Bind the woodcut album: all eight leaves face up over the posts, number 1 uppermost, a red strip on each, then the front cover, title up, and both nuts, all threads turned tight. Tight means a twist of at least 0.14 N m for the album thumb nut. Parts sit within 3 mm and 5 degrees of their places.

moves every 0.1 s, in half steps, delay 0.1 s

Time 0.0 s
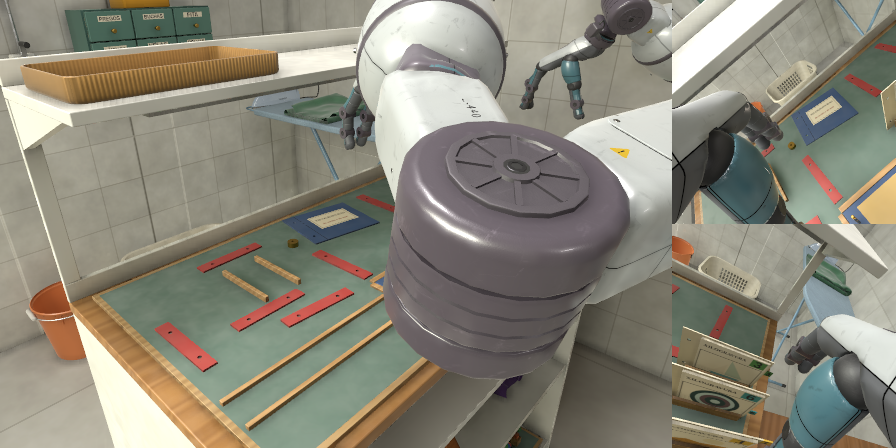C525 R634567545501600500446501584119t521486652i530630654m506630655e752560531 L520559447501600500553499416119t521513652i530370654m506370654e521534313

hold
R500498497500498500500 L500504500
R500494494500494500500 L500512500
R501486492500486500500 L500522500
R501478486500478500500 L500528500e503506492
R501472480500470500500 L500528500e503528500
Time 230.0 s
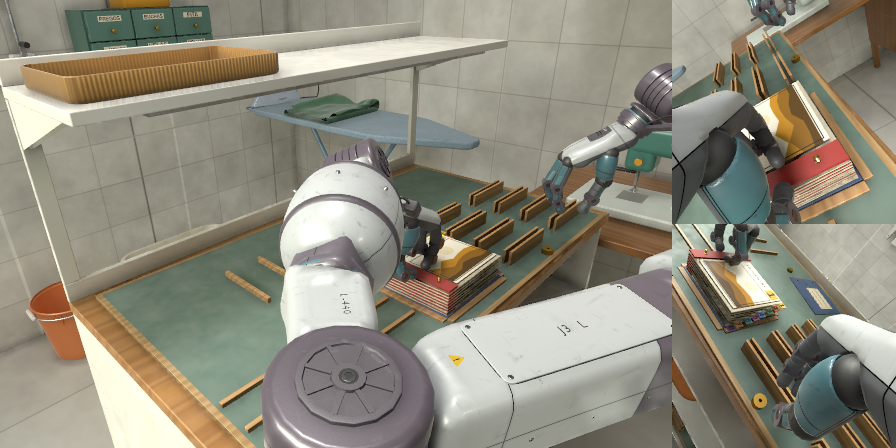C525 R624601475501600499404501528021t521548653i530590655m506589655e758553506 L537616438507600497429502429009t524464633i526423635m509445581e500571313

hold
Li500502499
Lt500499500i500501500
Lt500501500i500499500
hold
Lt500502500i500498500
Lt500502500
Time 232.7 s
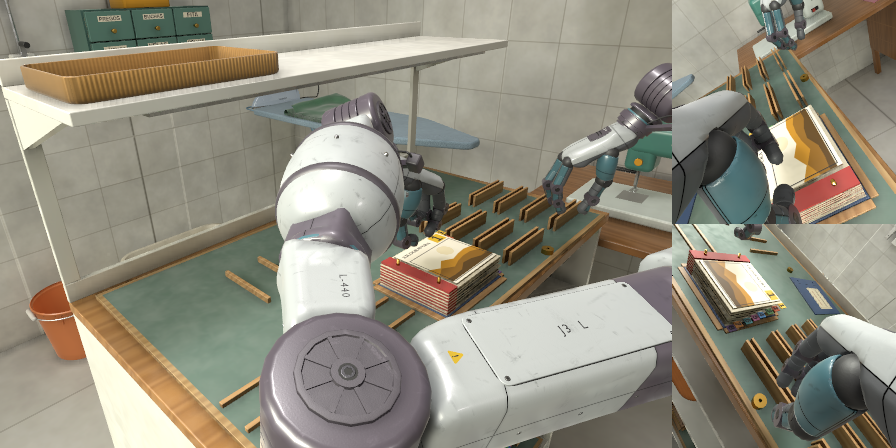C525 R624601475501600499404501528021t521548653i530590655m506589655e758553506 L537599438507600497429502429014t524466633i526417635m509446593e499570316

B501505502
R500500500 B501510504
B502515506
B502520508
B503524510
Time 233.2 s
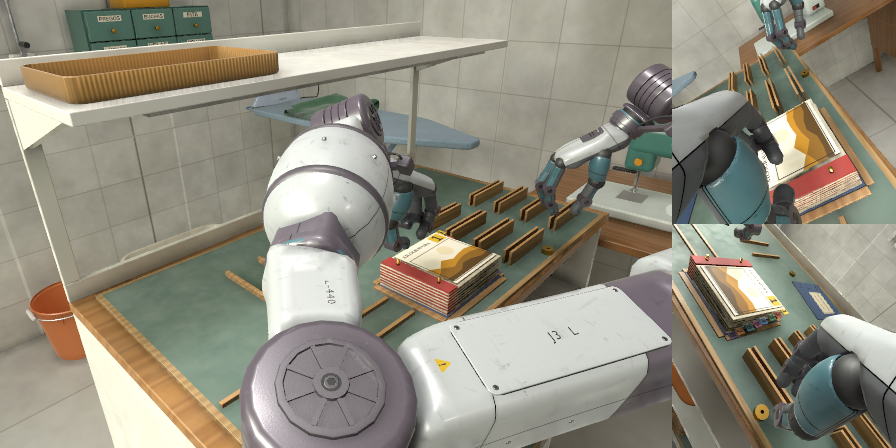C525 R616601473501600499403501526021t521548653i530590655m506589655e749554506 L530599435506600497430502428014t524466633i526417635m509446593e494570311

B503528511
B503532512
B504535514
B504536515
B504537515
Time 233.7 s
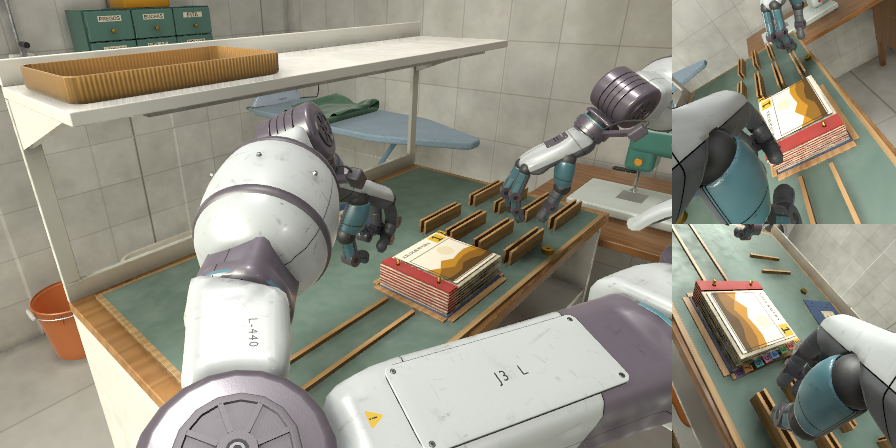C525 R597601466501600499402501522021t521548653i530590655m506589655e731553505 L512599424507600497433502425014t524466633i526417635m509446593e483570301

B504538515
B504538515
B504537515
B504535514
B504532513
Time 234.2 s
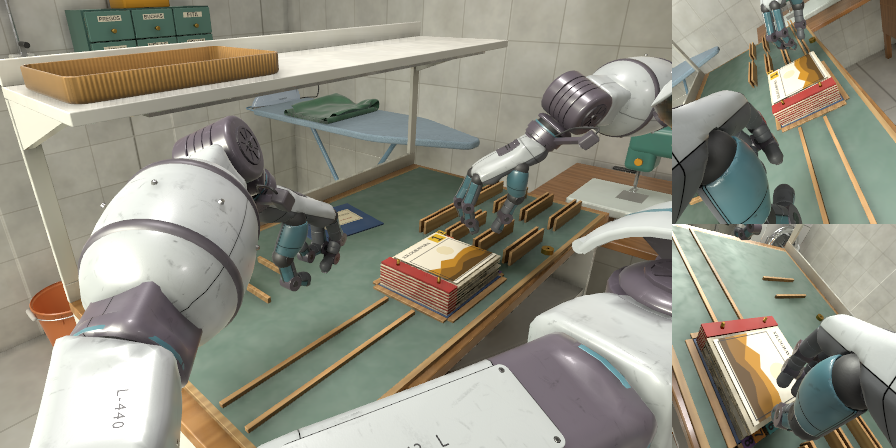C525 R569601454501600499401501516021t521548653i530590655m506589655e699553501 L487599408507600498438502422014t524466633i526417635m509446593e464570281

B503529512
B503526510
B502522508
B502517507
L503498500498500501500 B501512505
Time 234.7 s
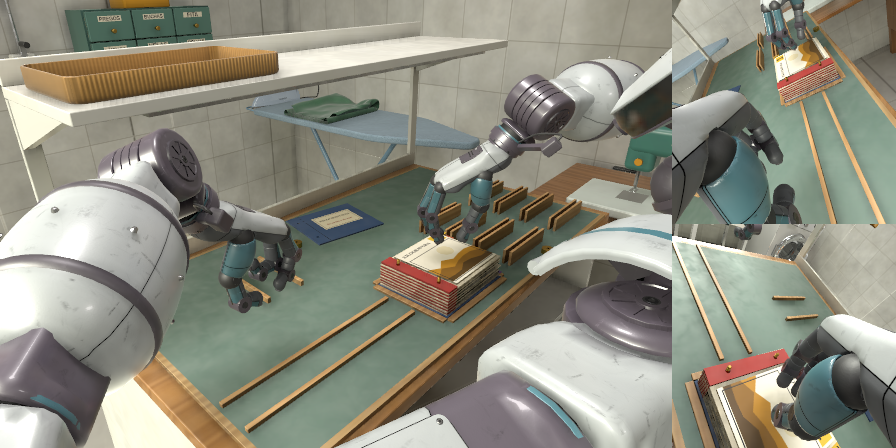C525 R553601447501600500401501513021t521548653i530590655m506589655e681553498 L473599397507600498441503419014t524466633i526417635m509446593e454570270

L504498502 B501507503
hold
hold
hold
Rt500495502i500504501m500497499
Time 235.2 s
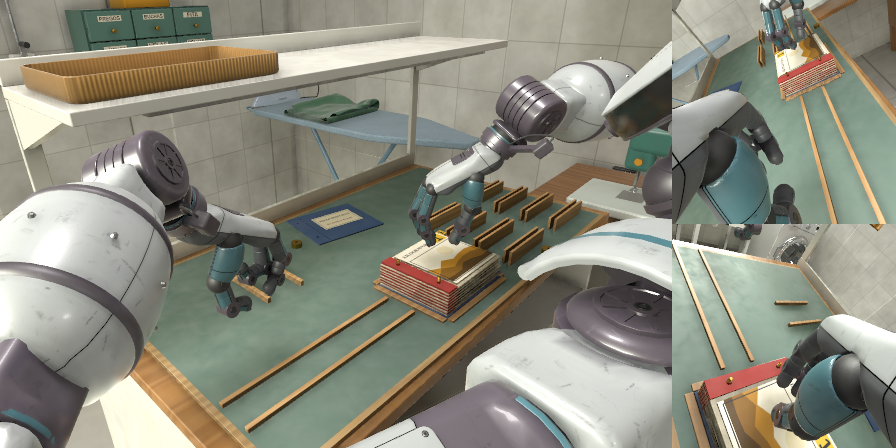C525 R552601446501600499401501512021t521548653i530590655m506589655e679553498 L471599396507600497441502419014t524466633i526417635m509446593e453570269

Rt500479504i498516502m501482487
Rt500458503i495529501m502468465
Rt500448498i493531498m502471450
Rt501457495i494522496m502484455
Ri496512496m501499475
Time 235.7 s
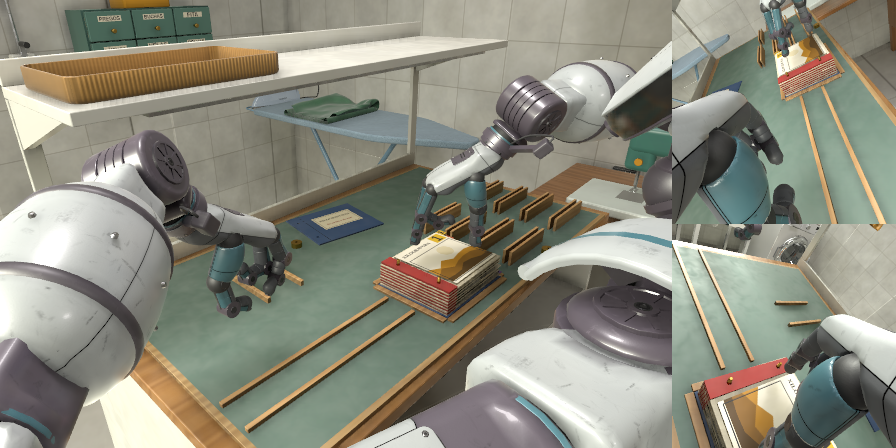C525 R551601446501600499401501512065t521503656i524622655m508555612e678553498 L471599396507600497441502419014t524466633i526417635m509446593e453570269

Rm500499489
Rt500497499m500500495
Rm500499497
hold
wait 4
R497502508500498500500t500508501i500490502 L502504511
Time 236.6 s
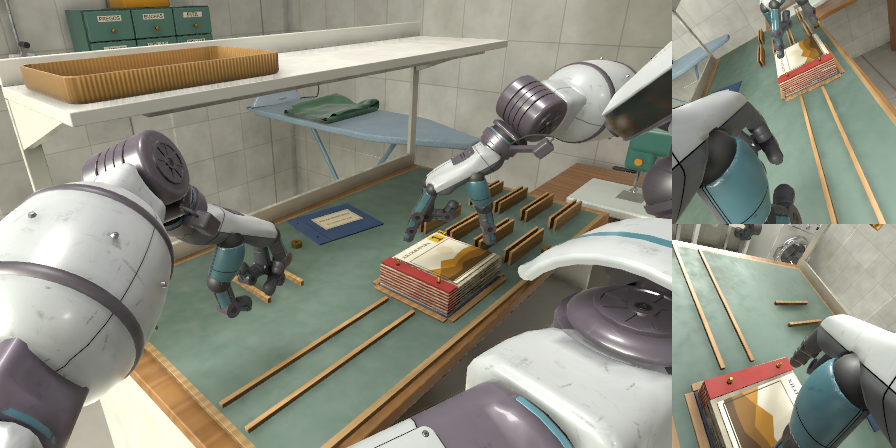C525 R551601446501600499401501512085t522487652i521630652m508555593e678553498 L471599396507600497441502419014t524466633i526417635m509446593e453570269

R493504519500496500500t500511501i500486502 L505510524500502500500
R488508537498492501500t500513501i500485502 L508520549502506499500
R482510553500488503500t499512501i500488501 L511528570503508500500
R477512568500486503500t499511500i500489500 L512534590503508500500
R474514576500484503500t500511500i500489497e506520500 L515536599504508499500
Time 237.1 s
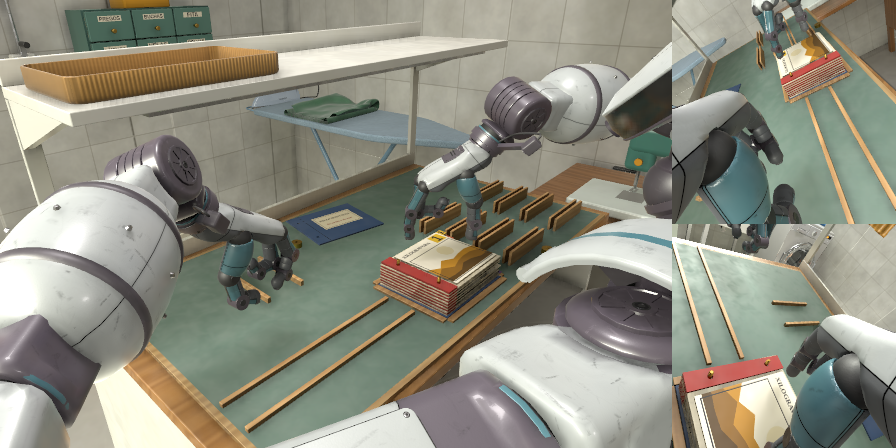C525 R548603456500600499400500504058t521504653i521610655m508555593e680558498 L473604410507600498437503422014t524466633i526417635m509446593e446572283

R471516579498482504500t501510496i501489491e504522502 L514534604504510499500
R471516579498482504500t502511490i502490487e497524503 L516530606504510499500e470512606
R472514580501482504500t502511485i503491484e491526505 L515524609506510500500
R473514579501482504500t501508486i502491489e486520505 L514518610506510500500
R472516578500484503500t501506489i502491494 L513514609506510500500
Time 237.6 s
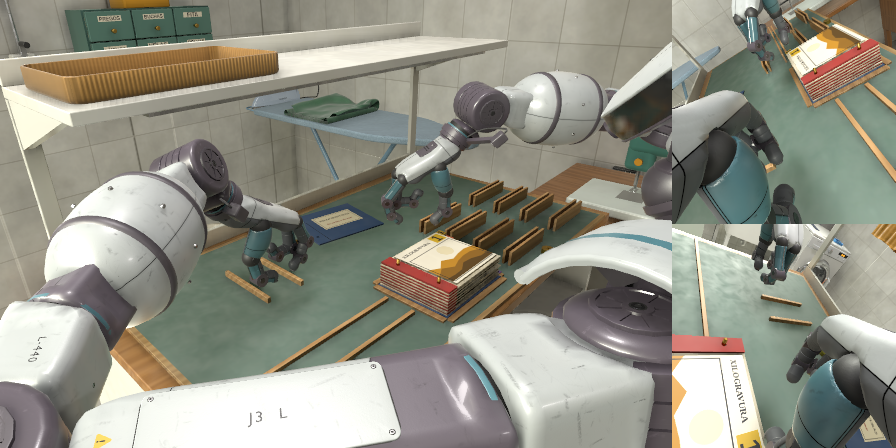C525 R540607477497600498401497487031t524521639i525592637m508555593e679564499 L477612438508600500430506429014t524466633i526417635m509446593e439576312

R471514579498484504500t500507494i501491498 L511508610506510500500
R472518578500482503500t500509497i501494500 L511510610504510502500
R472514578501482504500t500506500i500499500e470520508 L511506613504510502500
R472514578501484504500t501502499i501496498m500500498 L511502613506510500500
R472512578501484504500t500498500i500499500m500499500 L512500611504508499500e515504609
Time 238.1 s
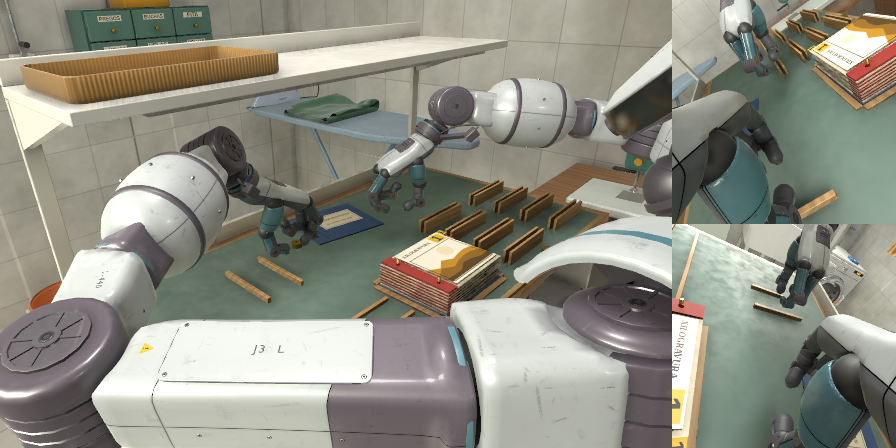C525 R532611498494600496405494471018t524530634i526584635m508555593e670571501 L481614468508600502424508436014t524466633i526417635m509446593e439579343

R472512578500482503500t500502499m500500501 L511500610504508499500e521500609
R471510579500482503500t500504500m500500501 L510500611506510500500e528500614
R472510580500482503500 L510502611506510500500e534502609
R472510580501484504500t500505498i501493497m500500498 L510502608506510500500e539502609
R472510578501484504500t500501500i500499500m501500500 L509510596504508502500e540504595
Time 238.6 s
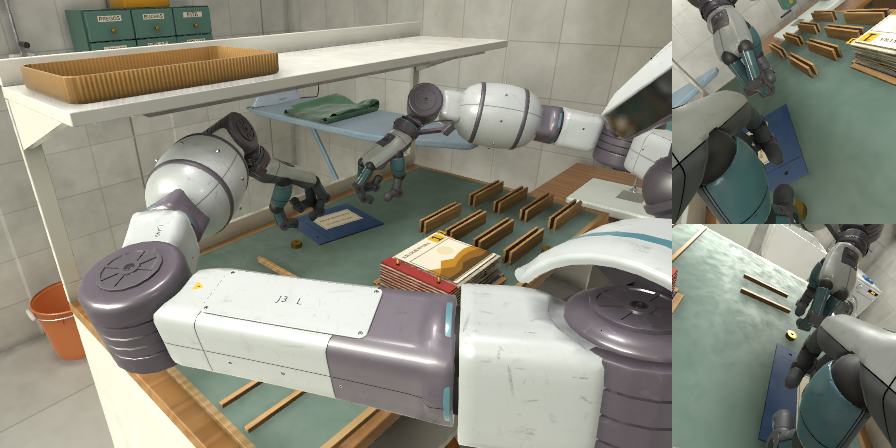C525 R525613519492599494411490456014t524534633i526582635m508554593e656576503 L484614497510599504418511443014t524466633i526417635m509446593e447580373

R474514571501484502500t500502499i500498499m500500499 L506520577504506502500e536504578
R478520557501488502500t500499501i500504501m500500501 L502530551e525512547
R482528540501492502500i500502501 L500534527503502500500e514516525
R490532522 L498530510
R498534510503498500500 L500520503501500502500
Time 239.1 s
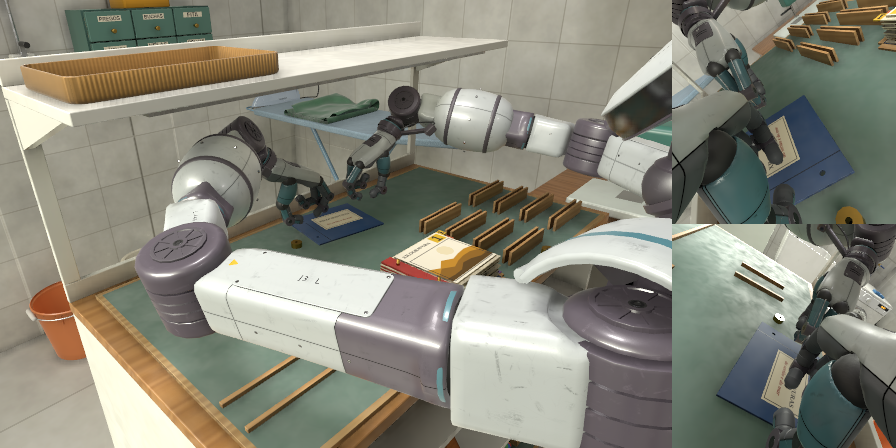C525 R520619532490599492416488447013t524534633i526582635m509554593e643579503 L485621510511599505416512447014t524466633i526417635m509446593e454582385

R500526503 L500508500
R500518500 L502502499
R500506500500500500500
hold
hold
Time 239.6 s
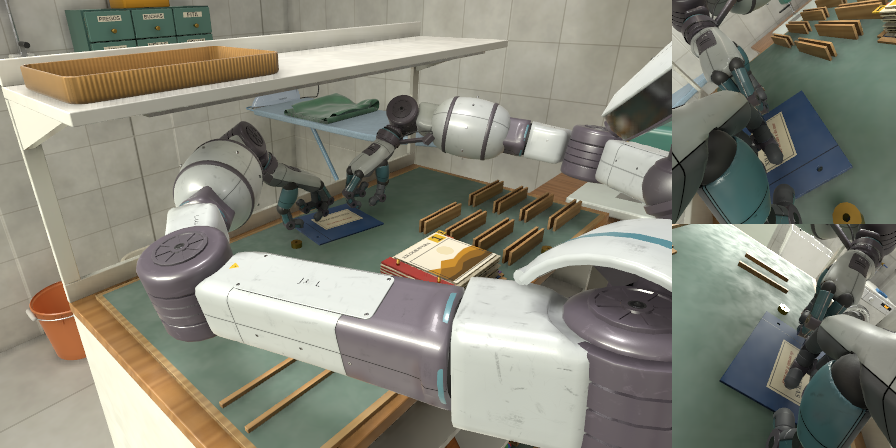C525 R520624533491599493416488446013t524534633i526582635m509554593e642582503 L485623510510599506416511447014t524466633i526417635m509446593e454583385

hold
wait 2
Le497478497
Le495456497
L500498500e495446497
Le497448500
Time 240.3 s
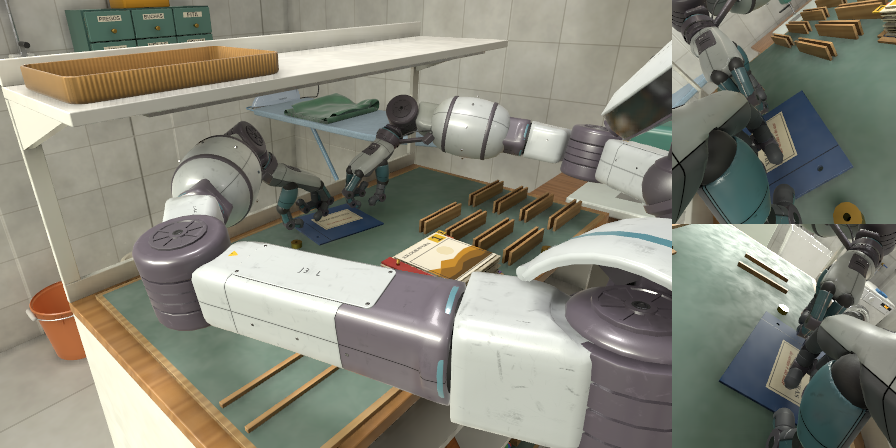C525 R520624533491599493416488446013t524534633i526582635m509554593e642582503 L485623510510599506416511447014t524466633i526417635m509446593e453576385

Le499448498
Le501446502
L500500500e503450500
Le505450503
Le508448506
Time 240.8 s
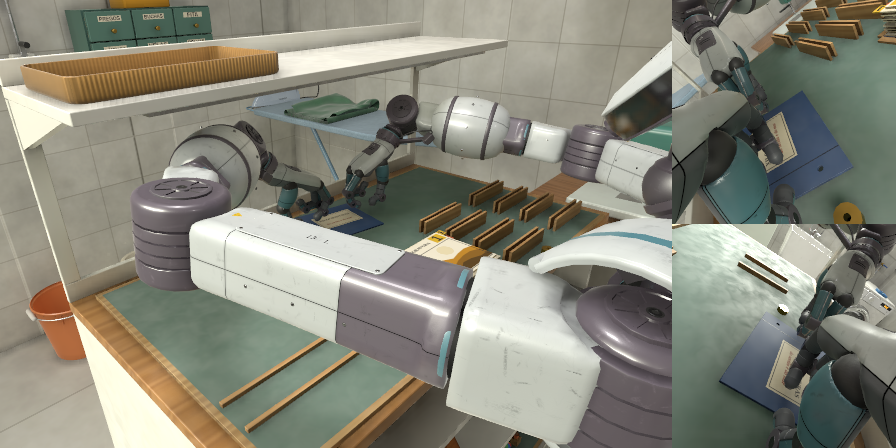C525 R520624533491599493416488446013t524534633i526582635m509554593e642582503 L485623510510599506416511446014t524466633i526417635m509446593e453563385

Le507458502
hold
hold
hold
R497502497 L500504500
R496506495 L500508497e496516495
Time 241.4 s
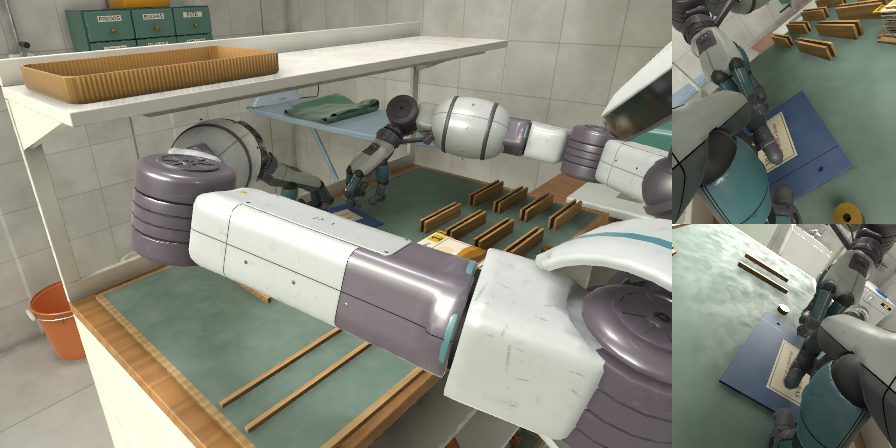C525 R520624533491599493416488446013t524534633i526582635m509554593e642582503 L485623510510599506416511446014t524466633i526417635m509446593e454557385

R493512492 L499516496e493526492
R489514491502498499500 L496520495e495524497
R488518489 L497520497
R489516491 L500514500
R496516493 L500508500503500500500
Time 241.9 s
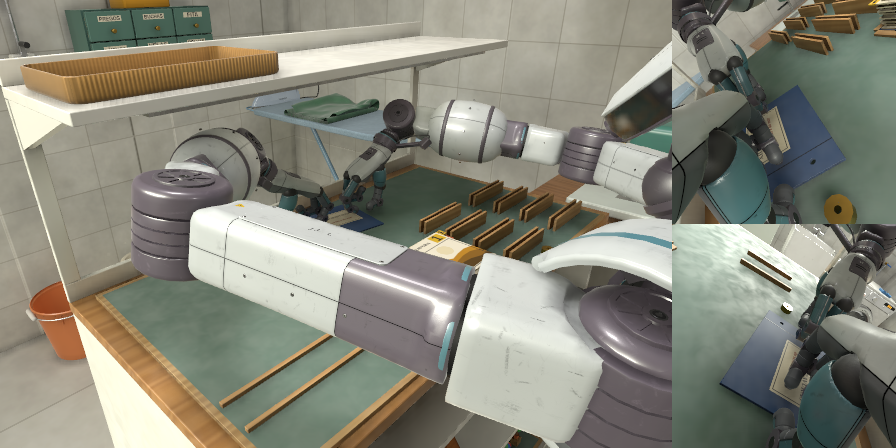C525 R518626531491599494417489445013t524534633i526582635m509554593e640583503 L484627509510599506416511446014t524466633i526417635m509446593e453562384

R500512497 L500504500
R500508500 L500502500500500500500
Re500496500 L500502500
hold
Rt500499502
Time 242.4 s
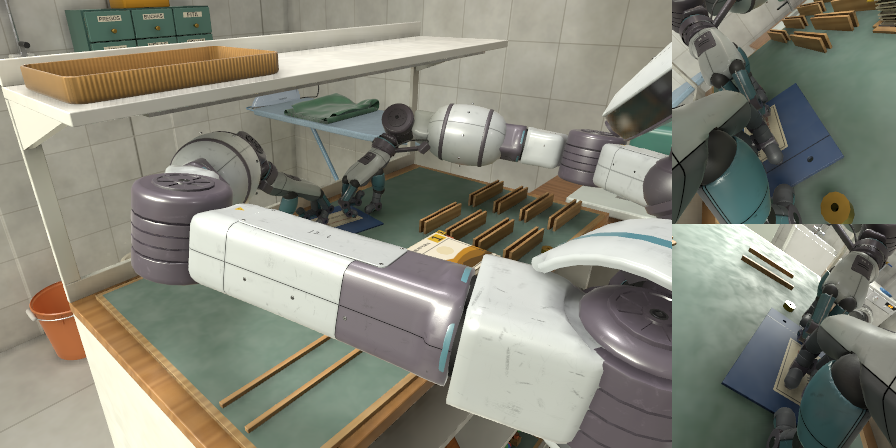C525 R517629530491599494417489446013t524535632i526582635m509554593e640584502 L484628509510599507416512447014t524466633i526417635m509446593e453563384

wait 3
Rt500498502
L498502501
hold
L498502501
hold
hold
Rt501498503 Lt500501500
R496504498 L500502503
L503502503
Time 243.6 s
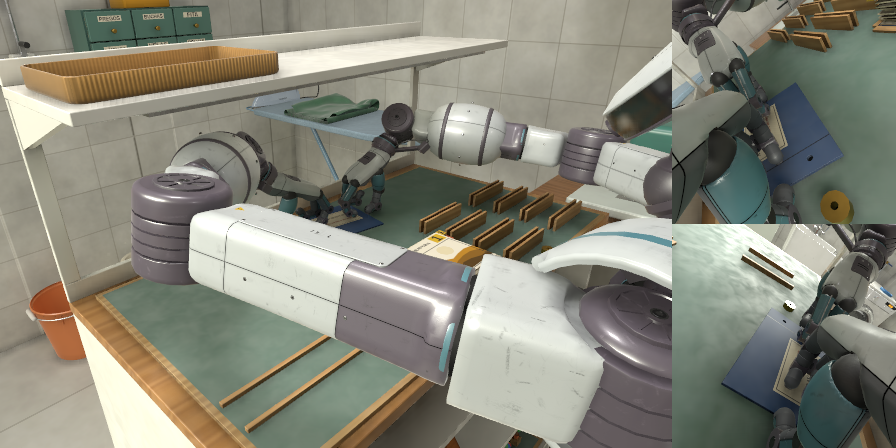C525 R517628530491599494417490446013t524534634i526582635m509554593e640583502 L484628509510599507416512446014t524466633i526417635m509446593e453563384

R495504497 L504502505
R495506497
Rt500499501 L503502503
R496508498t500499500
L503502503
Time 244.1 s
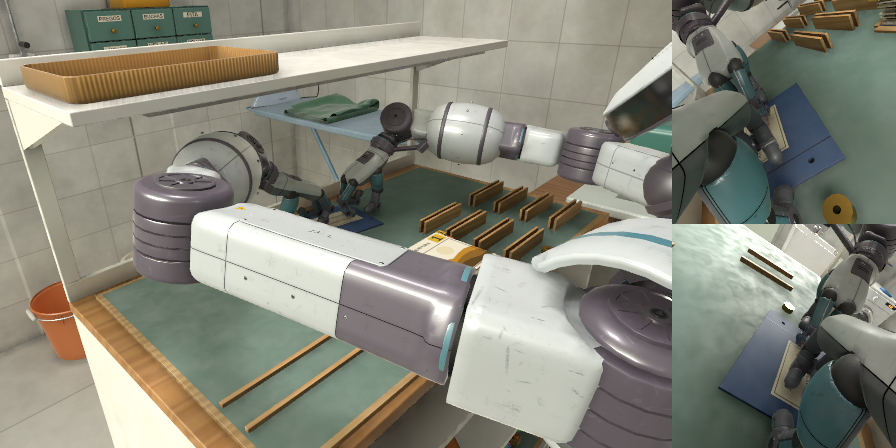C525 R516628530491599494417490446014t524533634i526582635m509554593e640583502 L485628510510599507416512446015t524467633i526417635m509446593e453563385

R496506498 Lt500499500
L503504503
Rt500501500 L503504503
R499506498
hold
Rt500502500 Lt500497499
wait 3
Lt500496499
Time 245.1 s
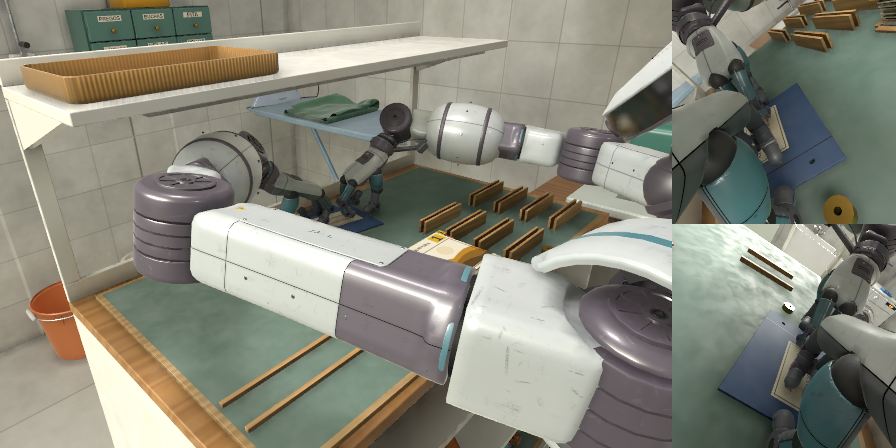C525 R516628529491599494417490446015t524533634i526582635m509554593e639583502 L485628510509599506416511446015t524467633i526417635m509446593e453563385

Rt501503500 L503502503
R497502500 L503500503
R497498500 L504496502
R499492498t500501500 L503490500t500496499
R502482496 L502480499t500498500
R503470495t500499500 L503472495t500501500
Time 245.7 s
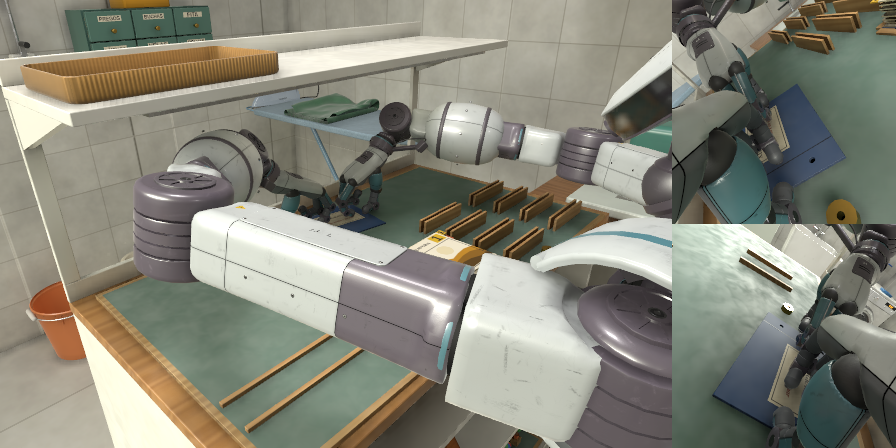C525 R516627529491599494417489445012t525536633i526582635m509554593e639583502 L486627510510599506416512446011t524463632i526417635m509446593e453563385

R508464491500498500500 L508464488500498500500t500502501
R512460487t500498500 L511458482e493468480
R517460477500496500500e521480503 L518460471500496500500t500502500
R525466465500494500500e531482502 L530468458500494500500t500501500
R534476451500492500500e541490501 L542476442500492500500
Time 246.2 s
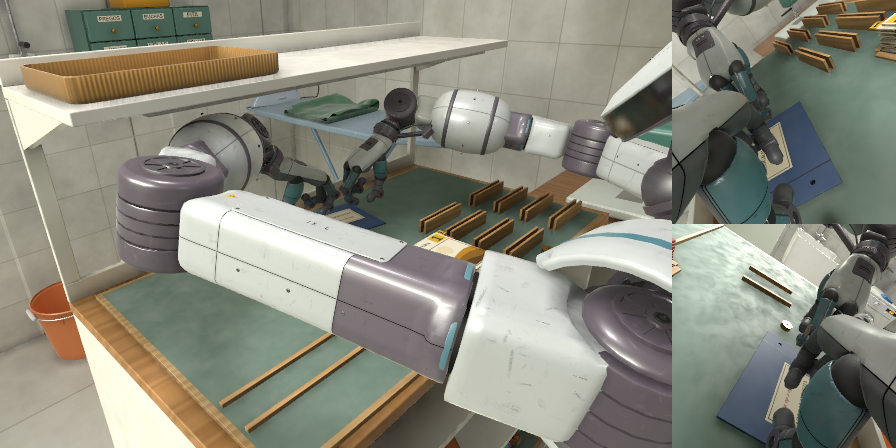C525 R519617524491599494418489443013t524534633i526582635m509554593e644578503 L490617504509599507418511444013t524466633i526417635m509446593e451555378

R542488442500490500500e548502500 L550486430500490500500
R548494437497488500500e552502499 L555492423502488499500
R548496434497488500500e556504497 L558496420500488497500
R548490434499488498500e550500496 L558490420499490498500
R546482434499488498500e549498495 L555480423499490498500
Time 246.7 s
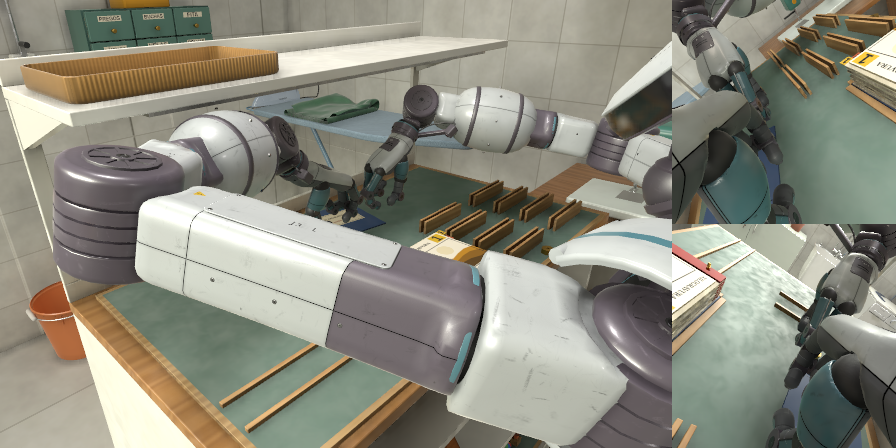C525 R530614509492599493424489436013t524534633i526582635m509554593e656579503 L503614486508599508424512436014t524466633i526417635m509446593e446548362

R545476436497490500500e549492495 L552474426499492498500
R545472436497492500500 L552472428499494498500
R547476435 L553476430500496500500
R549484431499496498500 L552486428e491502450
R552494428 L550494427499500498500e490514455
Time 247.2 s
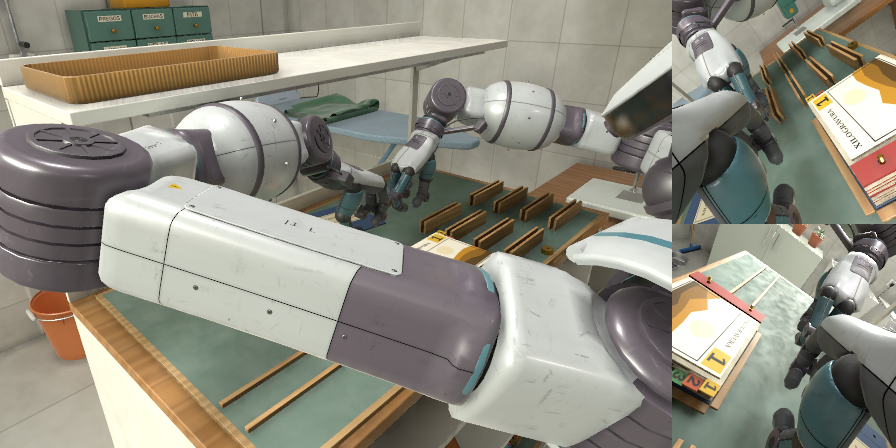C525 R544608490492599493429489431014t524534633i526582635m509554593e672577501 L518608464507599509428512431014t524466633i526417635m509446593e444540343

R552500426 L550500427e487524455
R552502426 L552502426e490518455
R552502426 L553504424e491522460
R550502430 L550500430e491522463
R545502436 L544502438
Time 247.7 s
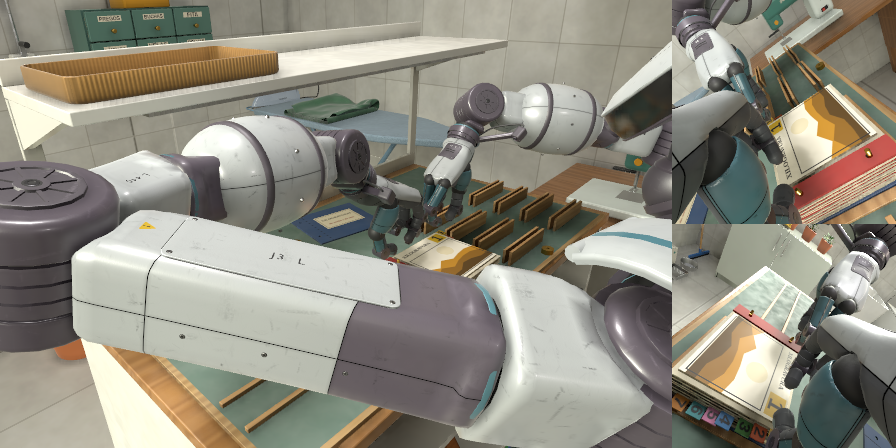C525 R556608472493599493429490431014t524534633i526582635m509554593e684576498 L531608446508599509428512431014t524466633i526417635m509446593e442544334

R534502451 L534502451
R523502469 L523502469
R512502484e514494495 L512502484
hold
hold
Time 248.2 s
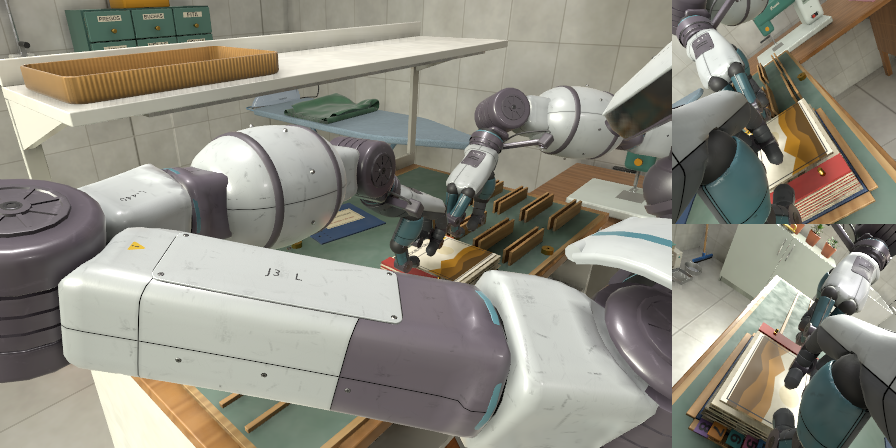C525 R563608462493599492429489431014t524534633i526582635m509554593e692576494 L537608437508599508428512431014t524466633i526417635m509446593e441546329

hold
hold
R495500510 L492498507
R489502521500502500500 L480498517
R475504538500504500500 L465498536500502500500e499504511
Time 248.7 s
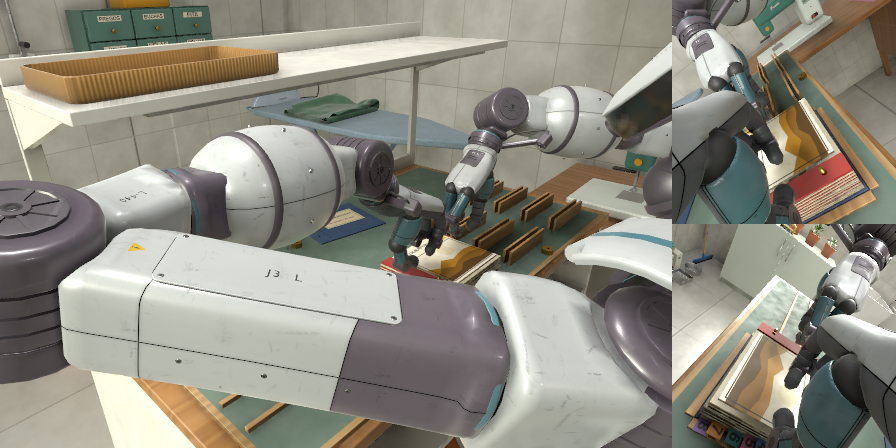C525 R562608463493599492429489431014t524534633i526582635m509554593e692576495 L536608438508599508428512432014t524466633i526417635m509446593e441546329

R464506556500504500500 L450500555500504500500e499504520
R454506572500506500500 L439504570500506500500e499510533
R449508584500506500500 L432508581500506500500e500518545
R446508587501506502500 L435510586500506500500e501522555
R447510586501508502500 L436514588500506500500e503522561
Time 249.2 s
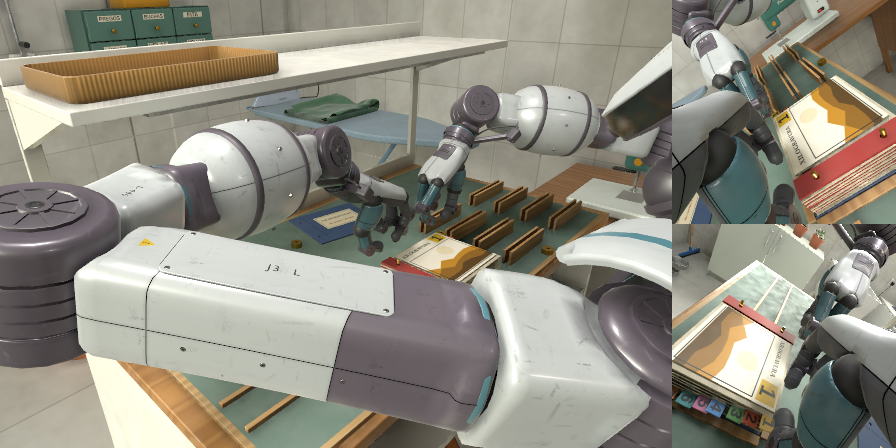C525 R550610483492599492425489434014t524534633i526582635m509554593e680577499 L520609457509599508425512435014t524466633i526417635m509446593e441550339

R446508584501508502500 L439516588501506502500e506518564
R446508584501508502500 L440516590501506502500e507522566
R446506584501508502500 L440514590501506502500e510520569
R447510586502508499500 L439514588501506502500e514520570
R447506586503506500500 L439506591501506502500e517518571
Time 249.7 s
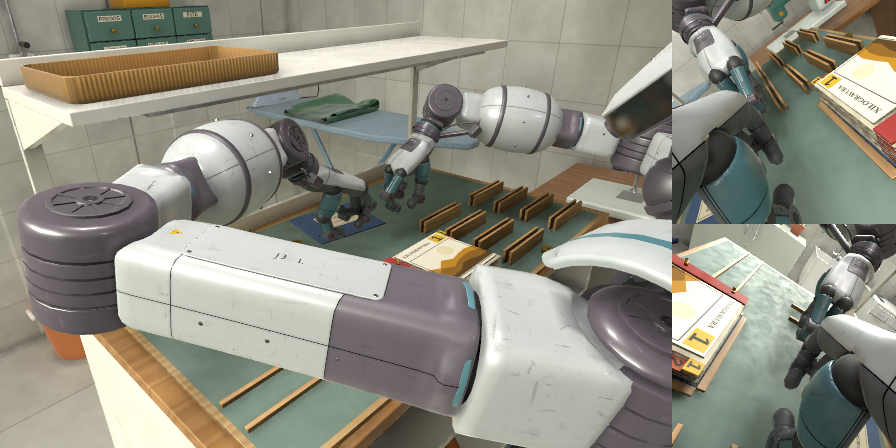C525 R538612503492599491422488439014t524534633i526582635m509554593e669578501 L506613478510599507421512440014t524466633i526417635m509446593e442555353

R446510584501506502500 L440508590501506502500e520518575
R448510583501508502500 L440506590501506502500e525516577
R449510582503508500500 L440504587500504503500e529514578
R456516571503506500500 L450510576500504503500e529520573
R465526554503506500500 L460518561e526520560
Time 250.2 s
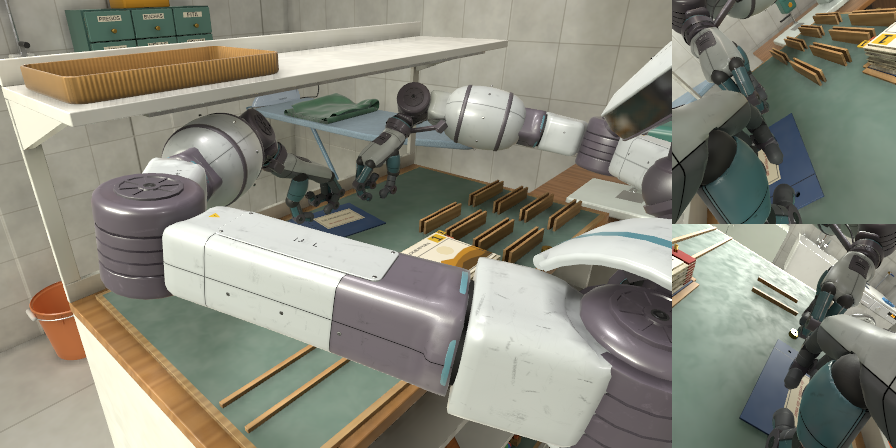C525 R524615525491599492418488444014t524534633i526582635m509554593e650578503 L490614502510599506418512444014t524466633i526417635m509446593e448560373

R479534534 L473532539501502502500e517522538
R489536518 L484534522e510518523
R495530507 L494530508
R498518501 L500518503
R502508499 L500510500
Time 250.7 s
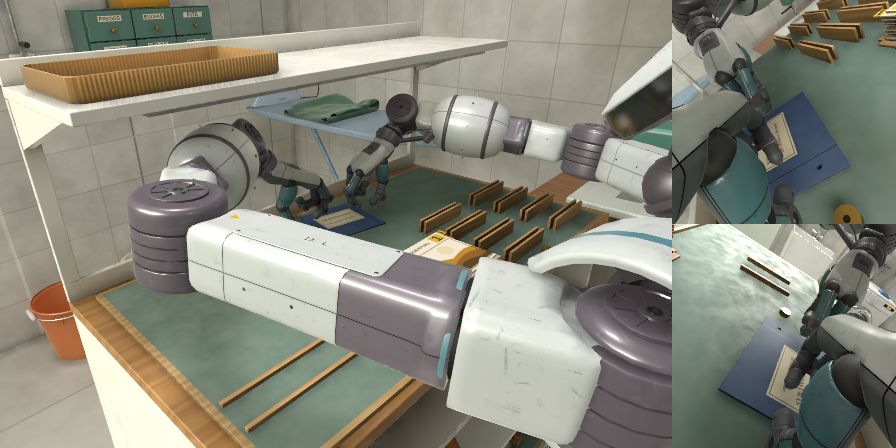C525 R520624532491599493417489445014t524534633i526582635m509554593e642582503 L485622509510599506417512446014t524466633i526417635m509446593e452566383

hold
hold
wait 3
L502500499
hold
hold
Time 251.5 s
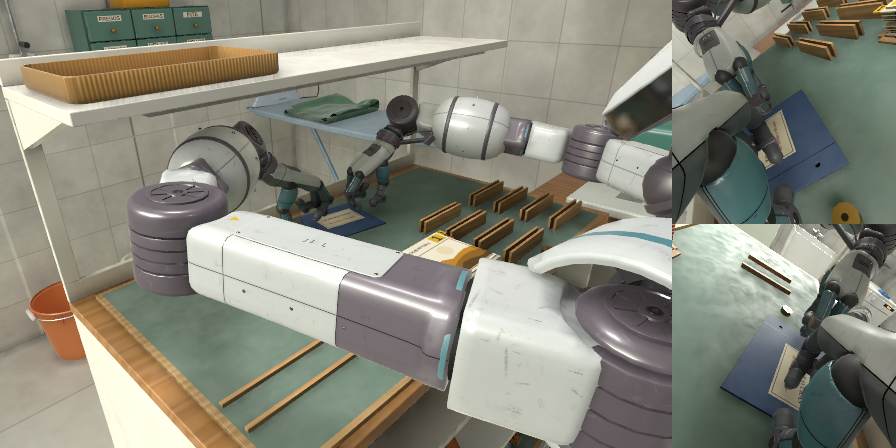C525 R520624532491599493417489445014t524534633i526582635m509554593e642582503 L485623509510599507417512446014t524466633i526417635m509446593e452566383

hold
R498504501 L500502500
R497508500 L501508502
R496514498 L504516502
R496518498 L504520502
R497520500 L503518503
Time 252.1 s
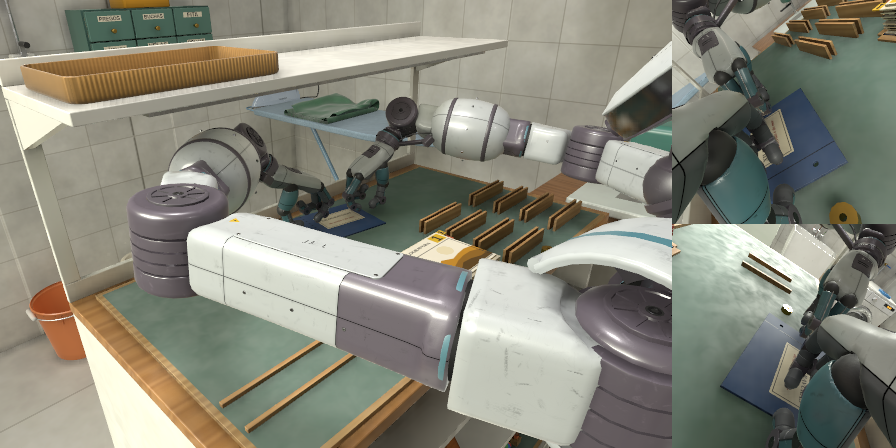C525 R519626532491599493417489445014t524534633i526582635m509554593e642583503 L485625509510599507417512446014t524466633i526417635m509446593e452568384

R499516498 L501514502
R500510500 L501510502
R500504500 L500506500
R500502500
hold
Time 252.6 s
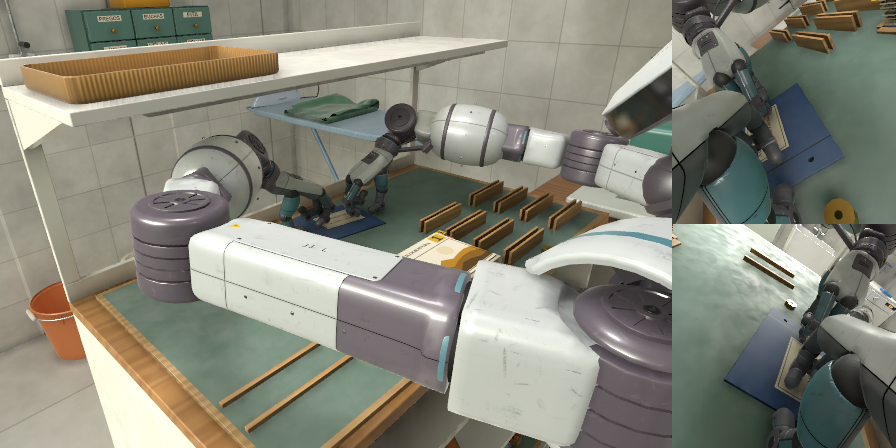C525 R519629531491599493417489445014t524534633i526582635m509554593e642585502 L486628510510599507417512446014t524466633i526417635m509446593e453569384

hold
Ri499501500 L500502500
L500504500
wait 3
R497502500 L501502502
R496500498t499500500 L503502503
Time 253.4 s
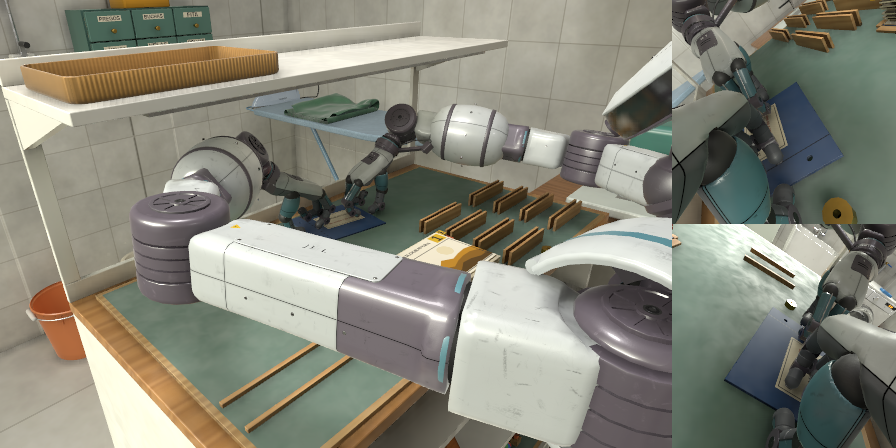C525 R519629531491599493417489445014t524534633i526582635m509554593e642585502 L485628510510599507417512446014t524466633i526417635m509446593e453569384

R495500497 L505502503
R495500497 Li500501500
L504502502
R496502498 L505502503
R496502498
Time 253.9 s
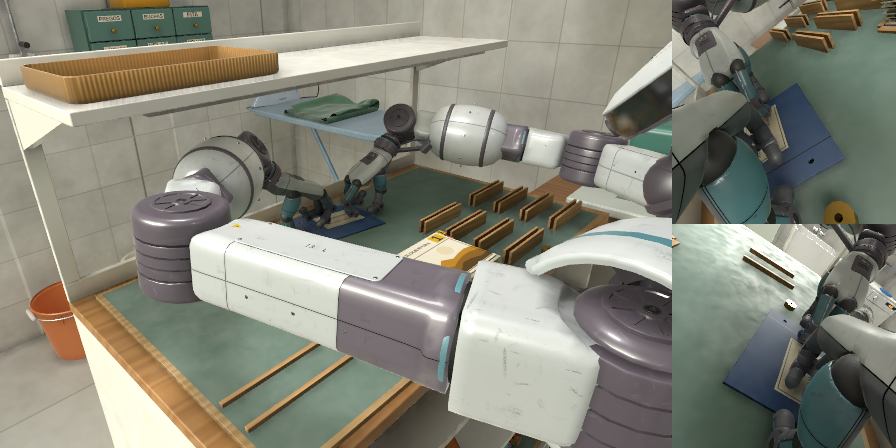C525 R518629531491599493417489445015t524533634i526583635m509554593e641585502 L486628510509599507417512446014t524467633i526418635m509446593e453569384

L503502503500502500500
Rt500502499
R496502498
L504504502
Rt500503499 Lt500498499
hold
Rt500504499 Lt500497499
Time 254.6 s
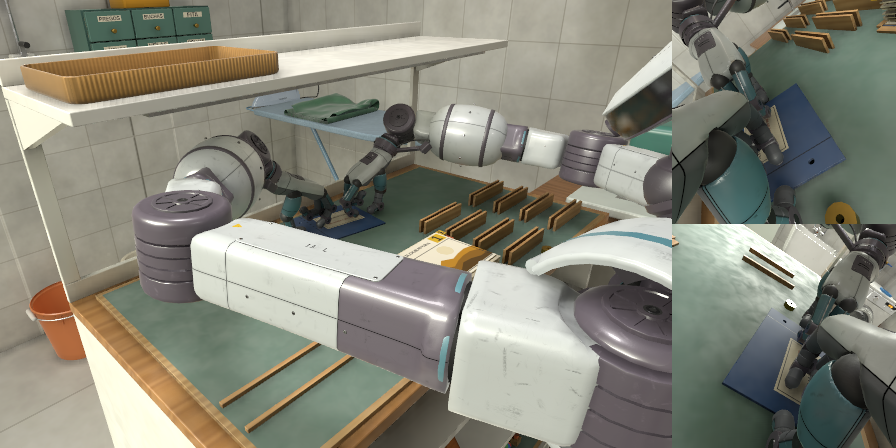C525 R518629531491599493417489446016t524532634i526583635m509554593e641585502 L486628510509599507416511446015t524467634i526418635m509446593e453569385

hold
R496500498t500505499 L504500502
R496498498 L504498502
R497492497t500506498 L504492502
R499484496 L504486502t501496498
R500474494 L506474498
R501466492t501507498 L509466492500498500500t500495498
R505458485498498501500 L512460487
R511456479498496501500t501507497 L517456480500498500500t500494498e490472477
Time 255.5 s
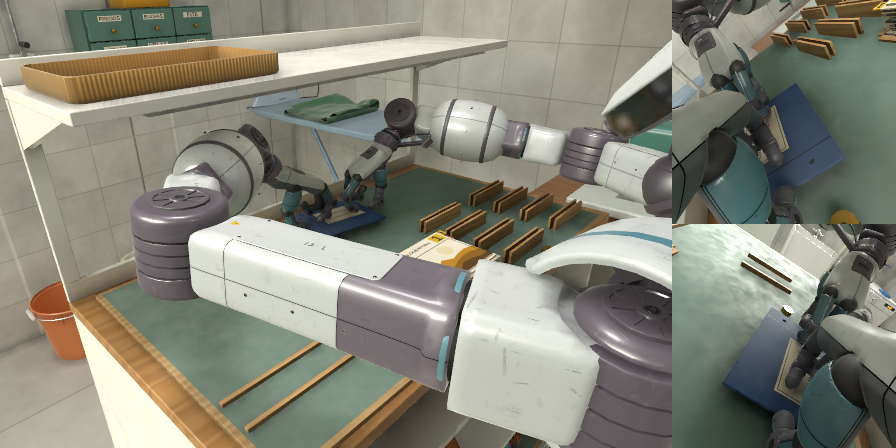C525 R519624530491599493417489446016t524532634i526583635m509554593e642583503 L487624510509599507417511446015t525468634i526418635m509446593e452567384

R519462467500494500500t501507497e525482502 L529460467500496500500t500494498e483466465
R527470455500492500500e535484501 L539468453500494500500e476470452
R535478443500490500500e545492500 L549478438500492500500e474476437
R540488433500490500500e551500498 L557486426500490500500t500493497e471476430
R543490428500488500500e553502496 L562490422499490498500e474474427
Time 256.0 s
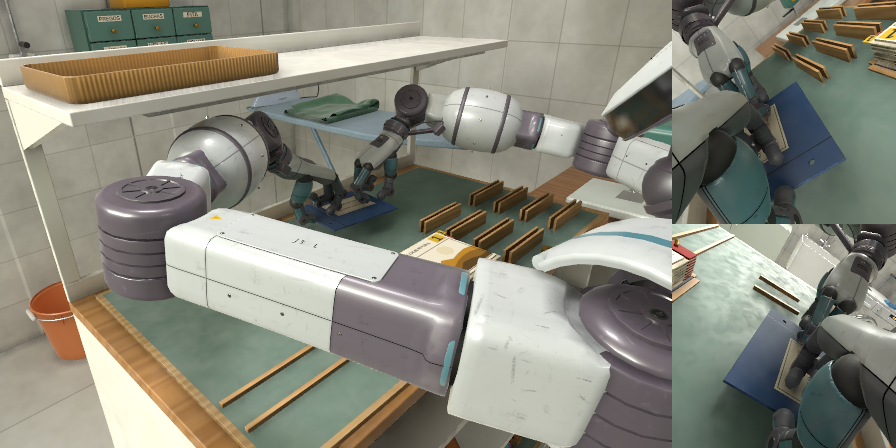C525 R526615520491599493420489440014t524533633i526583635m509554593e653580503 L495615497508599507420511441015t524467634i526418635m509446593e446559368

R546488428499488498500t500507497e550500496 L562486422500490497500e480472432
R544480429497488500500e547496496 L559478425500490497500e486470435
R541472432497490500500t500508497e541494496 L557470426500490500500t500492497e490468440
R542470429499492498500e543490494 L556470427500494500500e492470446
R545476426499492498500i500499500e546490492 L557474429499496498500e498474452
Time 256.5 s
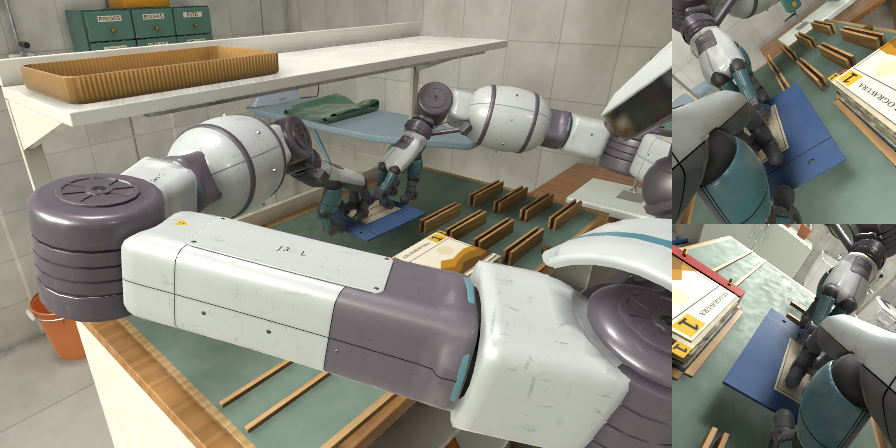C525 R537611504491599492426489434015t524533633i526583635m509554593e664579502 L508611479508599508426511434015t524467633i526418635m509446593e443553354

R546484425e550494491 L556484427e495480454
R548494424e556498488 L556492427e496484456
R549500420t500509497e558500487 L557498426t501491497e496488459
R551500418e556500485 L557502426e497490463
R551500418e555500484 L557500426500500500500e497488460
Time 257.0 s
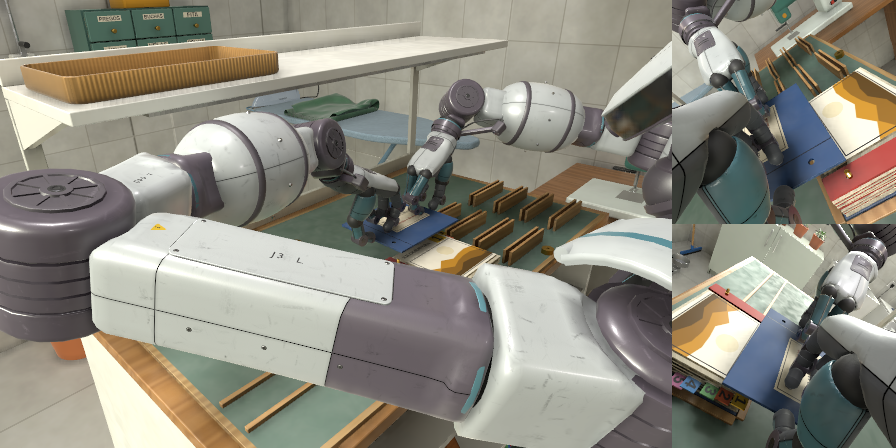C525 R551608483492599492428489432014t524533633i526582635m509554593e682577498 L524608457508599508428511432015t524467634i526418635m509446593e441547338

R549502420e551498482 L556500427t501491496e500490463
R545502426e545498485 L551500434e498494470
R537500436t501509497e536498487 L546500444499500498500e499494477
R526502454e523500490 L534500460t500490496e502494487
R515502468e513500494 L521500476e503494495
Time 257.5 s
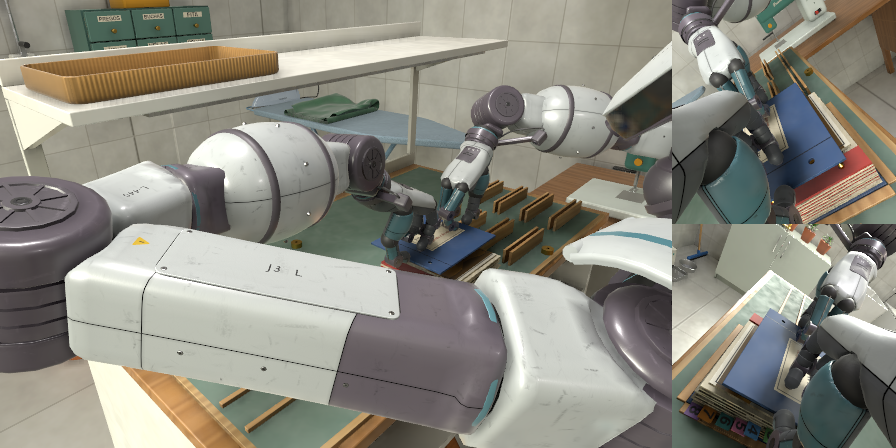C525 R563608467492599492428489432014t524533634i526582635m509554593e693577494 L535608441508599508428511431015t524467633i526418635m509446593e441546331

hold
R499500493 L506498500
Lt501490496
hold
R498500494500498500500t501510497 Lt501489496
